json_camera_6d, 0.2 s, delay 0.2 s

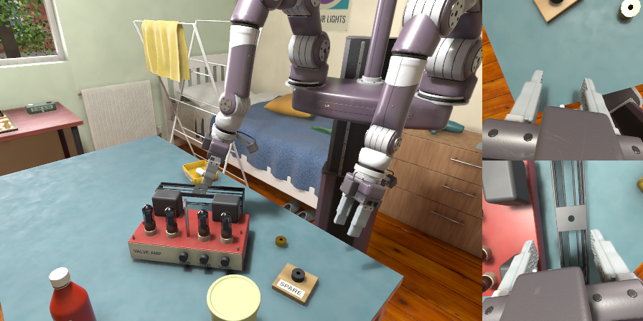R -92 39 847, -34 83 45, 4 -47 88, 71. L 262 160 722, -29 93 21, -24 -28 93, 50. Base. Camera 573, 1 -89 -45
{"right": {"position": [-0.092, 0.039, 0.847], "rotation": [-0.940, -0.316, -0.130, 0.035, -0.467, 0.883], "gripper": 0.071}, "left": {"position": [0.262, 0.160, 0.722], "rotation": [-0.927, -0.222, -0.302, -0.236, -0.281, 0.930], "gripper": 0.050}, "base": [0.000, 0.000, 0.000]}

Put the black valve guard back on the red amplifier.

{"right": {"position": [-0.107, 0.061, 0.875], "rotation": [-0.911, -0.407, -0.067, 0.127, -0.430, 0.894], "gripper": 0.071}, "left": {"position": [0.261, 0.160, 0.721], "rotation": [-0.927, -0.222, -0.302, -0.236, -0.280, 0.930], "gripper": 0.050}, "base": [0.000, 0.000, 0.000]}
